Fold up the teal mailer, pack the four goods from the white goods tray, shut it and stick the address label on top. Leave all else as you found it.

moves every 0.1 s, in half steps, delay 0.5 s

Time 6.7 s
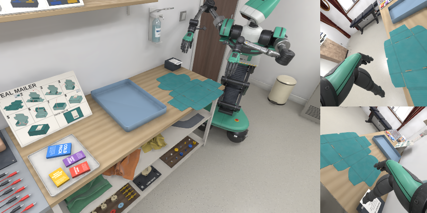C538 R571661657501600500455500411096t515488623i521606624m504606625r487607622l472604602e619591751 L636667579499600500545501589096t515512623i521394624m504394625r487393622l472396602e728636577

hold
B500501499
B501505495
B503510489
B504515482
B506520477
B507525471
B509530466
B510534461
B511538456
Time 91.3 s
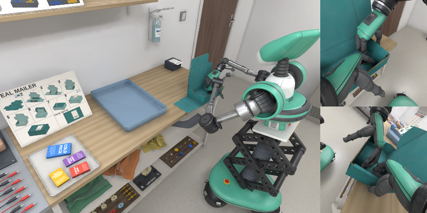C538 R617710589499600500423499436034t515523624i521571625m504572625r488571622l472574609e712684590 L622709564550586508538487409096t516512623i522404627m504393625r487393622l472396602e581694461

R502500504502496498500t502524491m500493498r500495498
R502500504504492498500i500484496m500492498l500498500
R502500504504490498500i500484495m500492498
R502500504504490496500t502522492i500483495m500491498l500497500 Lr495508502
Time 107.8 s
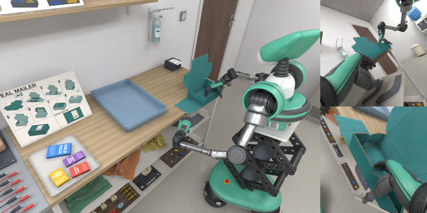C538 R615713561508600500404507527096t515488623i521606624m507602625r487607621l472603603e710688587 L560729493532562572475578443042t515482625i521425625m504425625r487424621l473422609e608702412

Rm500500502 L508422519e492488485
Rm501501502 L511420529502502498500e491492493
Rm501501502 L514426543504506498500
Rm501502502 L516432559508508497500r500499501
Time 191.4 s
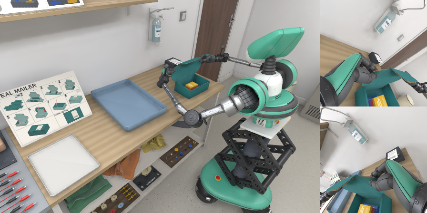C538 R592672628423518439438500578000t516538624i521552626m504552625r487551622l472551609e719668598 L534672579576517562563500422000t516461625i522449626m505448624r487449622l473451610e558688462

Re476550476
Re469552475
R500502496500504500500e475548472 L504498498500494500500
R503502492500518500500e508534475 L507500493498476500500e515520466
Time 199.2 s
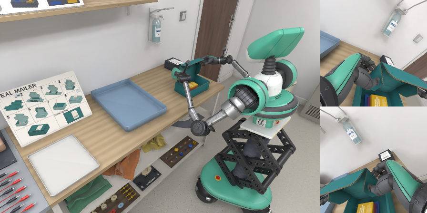C538 R591671614413537469465497594031t514525624i520572625m504570625r487570621l473573609e709700579 L549671577543537583588503453030t515475624i521429625m504430625r487429622l473427609e569700457

R488502505500458500500i499498500 L495502513498542502500t500501500i500503500
R486500505502448500500t500500499 L497500514500552502500t500499500
R484500504502444500500t499501499i500499500 L499500514500556500500t500498500
R484498502502442498500t499501499r500498500l500499500 L501500514500558502500t500497500
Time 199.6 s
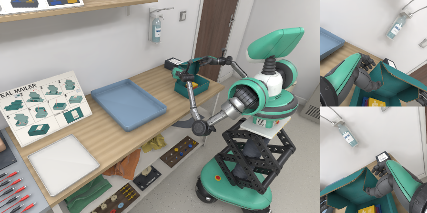C538 R589671615411537473470497595052t516512625i522581625m504578625r487579621l473580609e706703577 L548670579538536585591503458053t515488624i521419625m504422625r487422622l473419610e572703460

R485498495504444502500t499507500i500497500m500499500r500495500l500495500 L505498514502556504500t500494500i499503500m500502500
R497502486511456507500t500512500i500494500m500497500r500495500 L514502503509544509500t500487499i499507499m500503499r500505500l500506500
R510510479517472512500t501515499i500493499m500496499r500496500l500496500 L521508490516528517500t501481498i500510499m500505499
R521514470524486520500t501511499m500497500 L528514475522514524500t501486498i500507499m500503499
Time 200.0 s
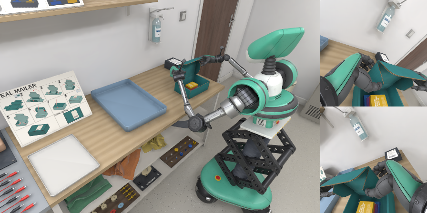C538 R587672615423537448443497582055t516509624i521579625m504579625r487579621l473581609e706696584 L548671581562538569574503433054t515490624i521421626m504421625r487422622l473419609e564696461

R529518463529496525500t500505500m500497500r500495500l500495500 L533516467527506526500t501494499i500506499m500504500r500506500l500505500
R531524465531500525500t500501500i500496500m500497500r500495500 L533522465531500525500t500500501i500505500m500503501r500506500l500506500
R529526467531500525500t500500501i500497500m500498500l500496500 L531528469531500527500t500502501i500504500
R525532467531500525500t500499500r500499500 L529532471531500527500m500502500r500502499l500503500
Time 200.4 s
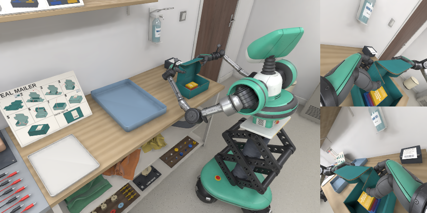C538 R586672613445539426418491557046t515515624i521576626m504577625r487574621l473576609e696690589 L550671582580539545546509412045t515484624i521424625m504424625r487424622l473422610e561690471

R523532472527500526500t501501500l500498500 L526532473528500523500t501499500m500502500l500503500
R514524481518500516500 L516522482517500514500t501499500
Rt502501500 L507510493t501500500r500499500
Ri499499500r500499500
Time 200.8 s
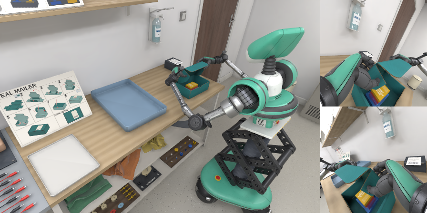C538 R592676607440544433420466550039t515520624i521573625m504573625r488571622l473572609e702697583 L555675576574544551539534414035t515478624i521428625m504428625r487430622l473429610e566697465

Rt502500500
R500502498500500500500t501500500 L502502500500500502500t501500500
R505510491507500505500t500501500i501500500r500499500 L507510493507500507500i499500500m500501500
R513520485513500511500t499500500i501501500m500501500r500501500l500501500 L511520485515500511500t500501500i500499500m500499500l500499500
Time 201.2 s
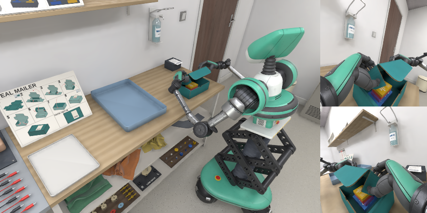C538 R596681603433545441427447543040t514518624i521573625m504573625r488572622l473570609e707704575 L559680572568545558532552421035t514479624i521430625m504429625r487430621l473433610e574704459

R514526483515500515500t500499500 L512526483517500514500t500501500i500498500m500498500r500499500l500498500
R513526485516498517500t501500500 L511524485517500514500t500502500i501497500m500498500r500498500l500497500
R511526487517498514500 L509524487517500514500i500498500
R509524489515500513500m500499500r500498500 L507522487515500513500m500499500r500499500
R507516493509500509500r500497500 L505514491511500509500t501501500
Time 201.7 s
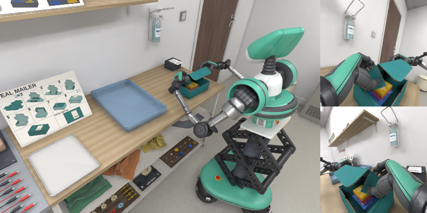C538 R596682602433546442427446542040t514518624i521572625m504573625r488572622l473569609e707705574 L559681571567546559531554422036t515480624i521430625m504429625r487430621l473433610e575705458

Rt502501500m500498500
Rt503501500r500496499 Lt502501500
Rr500495499
R500500500500498496500t503498500i500502500m500501499r500498499l500503500 L500498500496500498500t502503500i500497500m500497500r500498500l500497500
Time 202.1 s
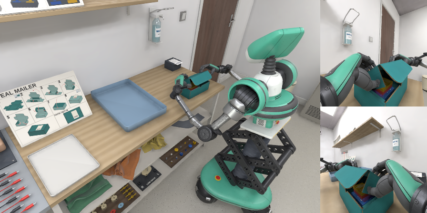C538 R598687600428545447434433534042t513517624i522574625m504575625r488574622l473570609e709709567 L561686568562545564525567430040t513482624i521427625m504427625r487427622l473430610e581709456

R502496502494494478500t503492500i500509500m500508499r500505500l500512500 L498494500480506498500t503509500i500491500m500491500r500490500l500489500
R505492506490490461500t503490500i500510500m500511499r500507500l500516500 L496488498461510496500t503512500i500490500m500490500r500489500l500483500
R507488509487488451500t503490500m500509500r500509500 L494486497449512495500t503511500i500492500r500491500
R507488509489490449500t502496500i499501500m500501501r499506499l500504500 L493488495447512495500t502504500i500499500m500499500r500498500l500496499
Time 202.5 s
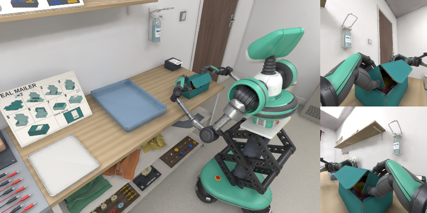C538 R599689599426544449437429531043t513517624i522574625m504575625r488574622l473570609e708711564 L562688567560544567522571433041t513483624i521427625m504426625r487427622l473430610e584711456

R507488505493494450500t502493500i499505500m500504501r499509499l500505500 L493488495452506499500t501506500i500495500m500495500r500495500l500496499
R504488502498500454500t500491500i500510500m500509500r499513498l500508498 L497488494456500504500t499506500i500490500m500490500r500491500l500492497
R504488496502506460500t498488500i500515500m499516500r500517498l500512496 L506488495461494510500t498510500i500488501m500485500r501487500l499487496
R501486490508512463500t498487499i500514500m499521499r500518499l500512495 L510488497463490514500t498513499i500486500m500483500r500480499l499487494
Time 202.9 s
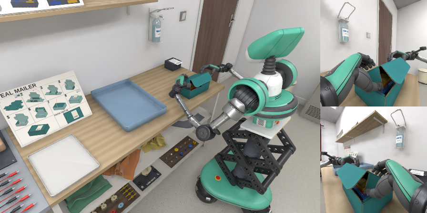C538 R600688600438554443424443530059t515509624i522582625m504583624r488582622l473584609e710707571 L561687566564554554520557420060t516492624i521418625m504417625r487417622l473416610e577707455

R501486488511514465500i500509500m499519499r500508501l499510495 L512488497465486515500i500490500r500484499
R501486488513514465500i500504500 L512488497468486517500r500488498l500495497
R501486488513514465500i500504499m500499500 L512488499468486517500i500496499m500497500r500498500l500499499
R499488488513514465500m500494501r500497501 L512488499465486515500r500502501l500499500
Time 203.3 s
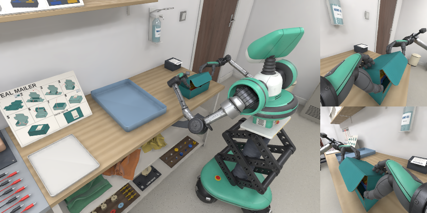C538 R602687600461569439408473529077t517500624i521590625m505592625r487595621l473592608e710695584 L561685565565569531517527405075t516500624i521410625m504410626r487409622l473408608e564696456

R497490486513514467500 L514490501468486517500r500504501
R492492483517516468500m500496501 L519494506470486523500
R482498478527518471500r500497501 L526500516473484531500
R473504472536518474500t500501500i500497501m500496500r500495501l500497501 L530504523480482538500t500498501i500503501m500504500r500503500l500501501
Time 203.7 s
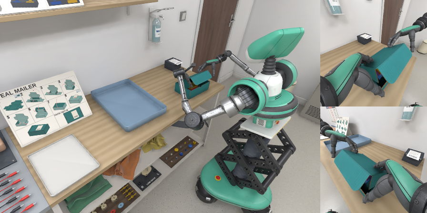C538 R603685598475582448407495537096t515489623i521603625m504613624r487608621l472602603e709687590 L563684564555582519524506403096t515512623i521397625m504394625r488390620l472397603e558688458

R473506474535514485500t500503501i500495501m500494500r500494500l500496502 L526506524489486535500t500496501i500505501m500506500r500506500l500502501
R480508482528508495500t500505501i500495501 L520508518499492528500l500503502
R489508493519502506500t500506501i500497500m500494500r500496500 L509510511508498517500t500494501i500505500m500506500r500505500l500504502
R496510498511498513500t500503500m500495500 L502510504515502511500t500497501i500499500m500501500
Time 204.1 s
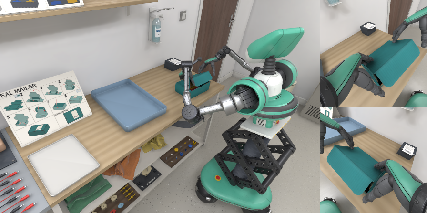C538 R602683596490591460413511548096t515488623i521605624m504608625r487606621l472603603e703680595 L565682564541591505535489407096t515512623i521395625m504393625r488393621l472396602e554681465

R498512500510496515500t500501500 L498510500517504508500t501491502i500504501m500502500
R498512502510496515500i501500498m500496500r500497500l499500500 L498510500517504506500t501483503i500509502m500504501r500504500l500503501
R498512504508494515500i501508498m500495500r500496500l499497501 L496510502517504506500t500481502i500511502m500505501
R498510504508494515500m500495500r500496500 L496508502515504505500t500491501i500505500m500502500
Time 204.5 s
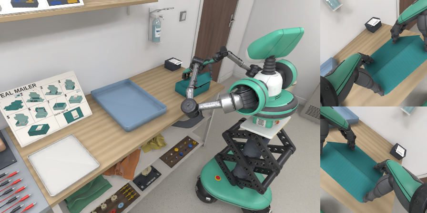C538 R598685592495598482419507558094t515491624i520598626m504602625r487600622l473597606e695677597 L569684568519598502546493412094t515508624i521400626m504398625r488399621l472400604e553677473

R498508504507494513500t500507501i500502500m500499500r500497500l499500500 L496508504515504505500t500503499i500502500m500499500
R498506504505494512500t500511501i500495501m500499500l500503499 L496508504513506505500t501506499r500502500l500501501
R498508504505494512500t500510501 L496510502513506505500t501502499m500499500
R498510502505496512500t500507501i500496500m500499500r500499500l500502499 L498510500512504503500
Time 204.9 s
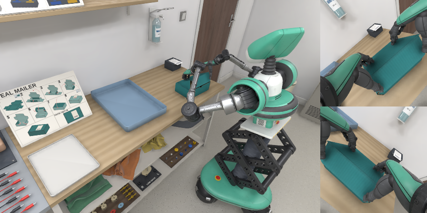C538 R597687593485598489418494556089t515493624i521596627m504596625r487597622l473595607e699679596 L568686569513598513544506411081t515499626i521404626m504402626r488403621l472403606e553680468

R502514500505496512500t500506501i500497500m500497500r500498500l500499500 L502516498512504503500m500501500
R504516498505498512500r500497500 L504516496510502503500t499498500r500501500l500501500
R504512498t500505500 L502512496506502501500m500502500
Lr500501500l500501500
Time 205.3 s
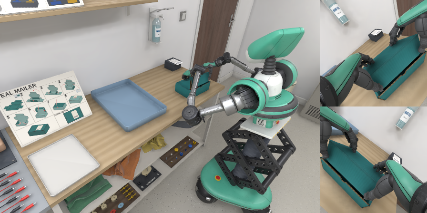C538 R596688594476597493416484552082t515499625i521599626m504594625r487593622l473593608e705681595 L568687570510597522540517410080t515499626i521406627m504402626r488405621l472404607e554682462

R498504500i500499500 L500502502500500500500t500499500i500502500
Ri500498500m500496500r500499500l500499501 Lr500501500
Rt500505500
Lt500499500i500502500m500501500
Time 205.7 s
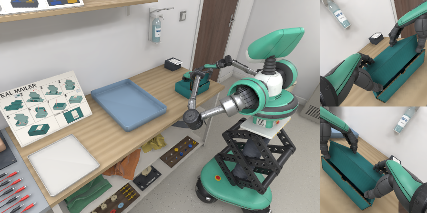C538 R596691594469595496417475549077t515502625i521595626m504593625r487591622l473592608e710683593 L568690569508595530538525411078t515497626i521406626m504403626r488407621l473406607e555684457

R500500500500500500500 L500500500500500500500r500501500l500501501
Lt500499500
Rt500506500i500498500m500495500r500498500l500499500 Lt500499500i500503500
Lm500501500r500501500
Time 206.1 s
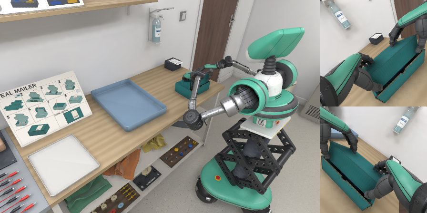C538 R596691594468595496417474549077t515502625i521595626m504593625r487590622l473592608e711684593 L568690570508595531538526411077t515497626i521406626m504404626r488408621l473407607e555684456

Ri500498500l499499500 Lt500499500
Ri500497500m500494500r500498500l499499501 L500500500t500499500i500503500l500501500
Rt500506500 Lm500501500r499501500
R500502500498500498500r500498500 L500502500t500499500m500502500
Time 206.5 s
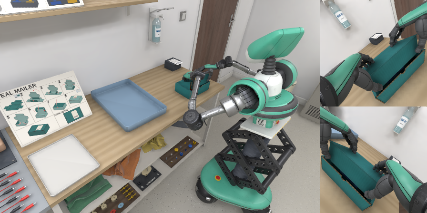C538 R596691594468595496417474549076t515503625i521594626m504592625r488590622l473591608e711684592 L568690570508595531538526411075t515496626i521406626m504404626r488408621l473407608e555684456

R500504500 Lt500498500r500501500
Rm500495500r500499500 Lr500501500
Rt500504500 Li500504501l500501501
Rt499502500i500499500m500496501 Lm500502500r500501500
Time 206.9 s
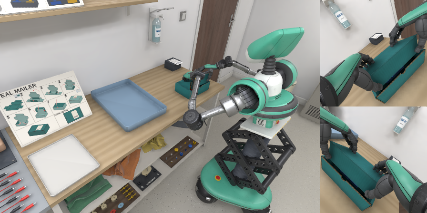C538 R596691594468595496417474549073t515504625i521593626m504592625r488589622l472590609e711684593 L568690570508595531538526411074t515495626i521407626m504405626r488409621l473408608e555684456

Rt499501500i500501500m500497501 L500500500i500504500
R502504496498500496500i500501500m500498500 L502502498496500498500
R505506493495502492500t500501500i500501500m500500499r500501500 L504504496492500497500
R505506489493502487500t500501500i500499500 L505504491487500495500t500498499r500501500
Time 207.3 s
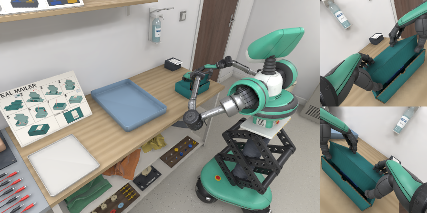C538 R596691594468595496417474549072t515505624i521592626m504591625r488588622l472589609e711684593 L568690570508595531538526411072t515494626i521407626m504406626r487410621l473408608e555684456

R505506487492502483500m500499500 L507504491483500496500m500502500l500501500
R505504489490502477500t500501500r500499500 L509504491477500492500t500497500m500503500
R505506489485500473500 L507504493471500491500t500495500i500505500m500505500r500503500l500502500
R503506494485498471500t499500500i500496500m501494501l500502499 L506504495469500491500t500494500i500505500m500506500r500500501
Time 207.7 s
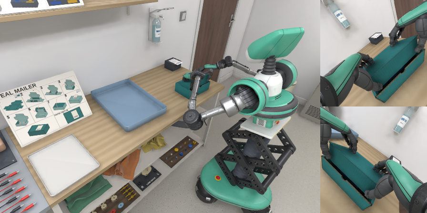C538 R596691593469595495417475550073t515505624i521593626m504592625r488588622l472589609e711684593 L568691569509595529538524411072t515494626i521408625m504406626r487411621l473409609e555684456

R503506494487498473500t500499500 L506506497473502491500t500494500i500505500m500506500r500499500l499498500
R502508496488498477500m500494501r500499500l500501500 L504506500477504492500t500492500i500506500m500507500r500499500l499501500
R500508496490496481500t500501500i500501500m500499500 L502506500479504492500t499506500i500498500m500503500l500499500
R500508498490496483500t500506500i500499500m500499500 L500506500483502494500
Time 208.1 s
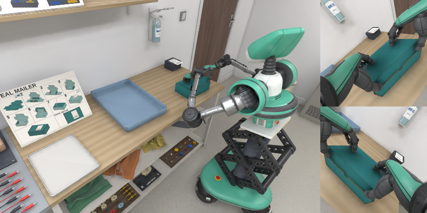C538 R598692591482598490415490552074t515505624i521592626m504595624r487589622l472589609e706683594 L570692567513598517539511409070t516493625i521411626m504405625r487412621l473411609e555683460

R500506500t500511500i500497500m500498500 L502504502490502497500l500499500
Rt500514500i500494500m500496500 Lt500503499
Rt500497500i500499500m500496501
R500500500500500500500m500495501
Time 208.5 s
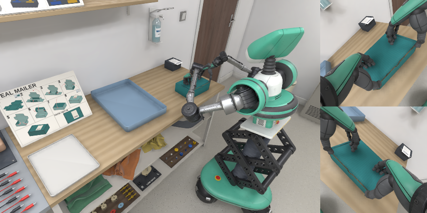C538 R599694590499598481414509551071t515504624i521589626m504591625r488588622l472591609e698680595 L571693566519598498538491408055t516485625i521417626m504413625r487412621l472411609e554681468

L500500500
Rm500496501 Lm500499500
hold
hold
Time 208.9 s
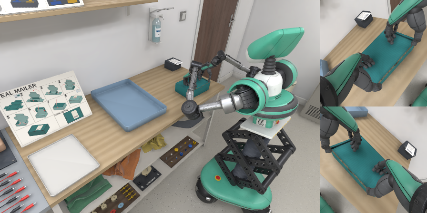C538 R599694590505597478414515549057t515516625i521585626m504591624r488588622l472590609e695679595 L571694566521597491536484408065t515494625i521413626m504413625r487412621l472410609e554680472

R502504500498500496500 L500502500496500498500
R502508500497500492500m499500500 L500504500494500497500
hold
R502510498498500496500m499500500
hold
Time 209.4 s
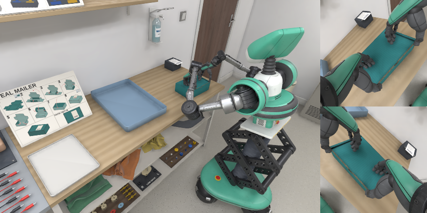C538 R599694590505597478414515549065t515507624i521587626m504586626r488588622l472590609e695679595 L571694566521597492536484408066t515494624i521413626m504413625r487412621l472410609e554680472

hold
R509478507498500498500m499501501 L500490498498502500500
R514450519500502500500t500502500i500499500m500497501r500497500l500497500 L498474498498506500500t500503500i500497500m500497501r500498500l500498499
R504440542509504507500t500508500i500493500m500491500r500492500l500492500 L492468501500516502500r500497500l500497499
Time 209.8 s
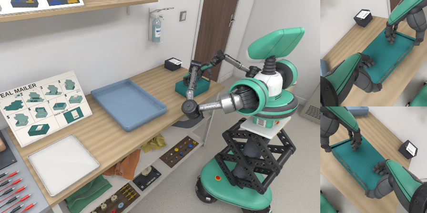C538 R599694590507597478415518549065t515507624i521587626m504586625r488588622l472590609e694679596 L571694566522597490536482409066t515494624i521413626m504412625r487412621l472410609e554679473

R488456563518508516500t500512500i500489500m500488500r500488500l500488500 L484476500500530504500m500498500
R470480585524510524500t500511500i500489500m500488500r500488500l500488500 L478488498501542506500r500499500l500499500
R459494598531514529500t500510500i500490500m500495500r500495500l500495500 L472492501503548506500
R454504605535514533500t500503500m500495500r500495500l500495500 L470496501503552506500
R454504607538516535500t500503500 L470494499503552508500
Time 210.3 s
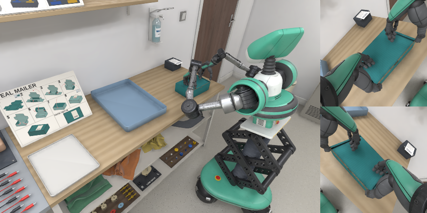C538 R600690591507597477415518549065t515507624i521587626m504587626r488587622l472589609e694677596 L571692566521597488535481408067t515494624i521412626m504411625r487411621l472410609e554678474

R454506607538516535500i500497499l500498500 L472494497503552508500
R452506605538516535500t500507499i500496499m500497499e497516490 L472496497503552508500
R452508605537514533500t500501500i500501500m501500500 L472496499503554508500
R452508603537514533500i500502500m500501500 L472496499503554508500
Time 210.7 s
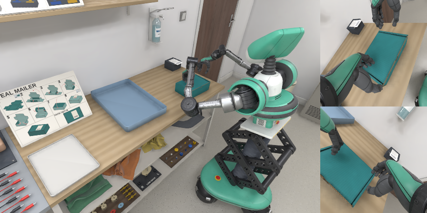C538 R595684608491599493417497556040t515519625i521574626m504573626r488575622l473576609e696676597 L566688566514598484509483402071t515496624i521410626m504410625r487409621l472408608e553676475

R453518593533512531500 L472496497503552508500
R455528579529510527500 L472496497501548508500
R460538562524508522500 L482496498501532506500
R462548548520504516500
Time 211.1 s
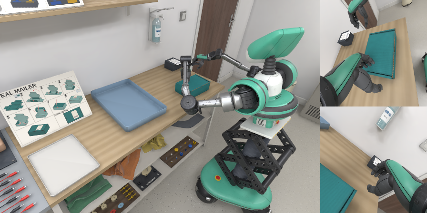C538 R584685631469593520429464560032t515523624i521569625m504570625r488572622l473573609e696679596 L560687565502598483474484405071t515496624i521410626m504410625r487409621l472408608e552673476

R465556538513502513500
R469558529511500511500
R479542514
hold
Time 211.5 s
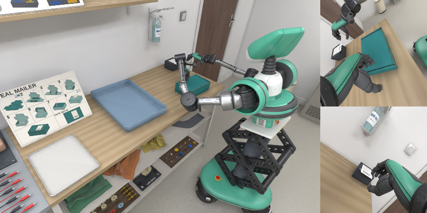C538 R574687652454578543444437554033t515523625i521571625m504571625r488572622l473574609e689684592 L553687565491599486442483420071t515497624i521410626m504410625r487409621l472408608e552670480

hold
hold
R500500500
R496500502
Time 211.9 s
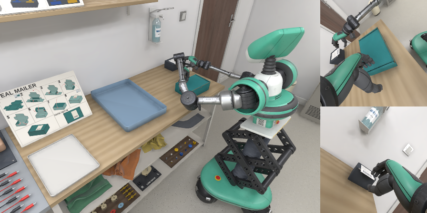C538 R567697662448568552452427548033t515523625i521571625m504571625r488572622l473574609e679688586 L552686565489598486438482424071t515497624i521410626m504410625r487409621l472408608e552669481

R485496512
R476494518
R472494523
R474498523
